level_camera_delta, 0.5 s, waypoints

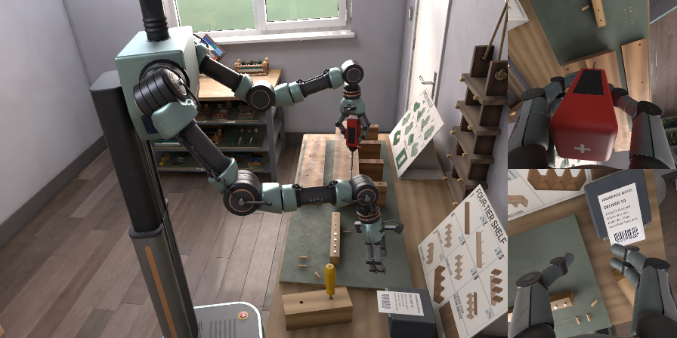R 282 833 841, 23 97 -11, -43 0 -90, 54, tips 0 -36 145, 12 35 146, -12 35 147. L 296 665 1305, 3 100 -4, -85 5 52, 35, tips 0 25 144, 12 -28 146, -12 -28 147. Base. Camera 1784, -5 51 86, 100 10 0

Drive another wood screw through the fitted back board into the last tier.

R500500500500500500501t500500500i500500500m500501500 L499501500500500500485t500467484i500531488m500528491 B500500500
